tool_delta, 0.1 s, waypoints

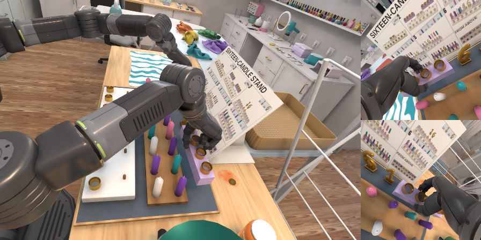R 123 392 389, -9 100 -2, 97 9 24, 34, tips 14 22 124, 25 71 126, 7 71 126, -9 40 59, -21 40 53. L 73 389 724, 1 100 -1, -99 1 -17, 34, tips 15 -22 124, 24 -71 126, 7 -71 125, -10 -40 59, -21 -40 53. Base. Camera 508, 13 62 77, 98 -20 0

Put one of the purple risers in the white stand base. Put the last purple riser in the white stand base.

R506456472500499499485t503531490i498484496m499483494r500501499l500500499 L507544472500499499485t503470490i498517495m499515495r500499499l500500499 B500500500
